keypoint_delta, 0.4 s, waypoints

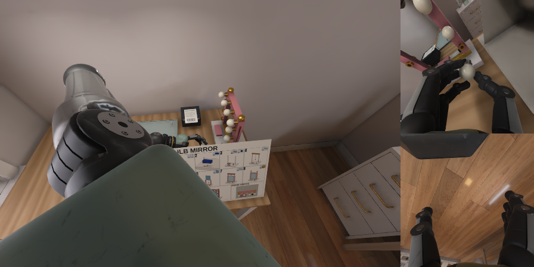R 264 1116 -312, 8 99 -9, 73 1 69, 126, tips 0 -79 143, 23 77 145, 0 78 144, -23 78 145. L 10 670 429, 92 38 12, -14 60 -79, 24, tips 0 21 144, 23 -15 147, 0 -21 147, -23 0 143. Base. Head 49 53. Camera 1527, 0 80 60, 100 0 0

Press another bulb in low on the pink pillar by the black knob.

R500500500t500499499i500500500m500500500r500500500 L574523483501481554477516539t500487495i500512495m500512496r500500500 B500500500 E500500
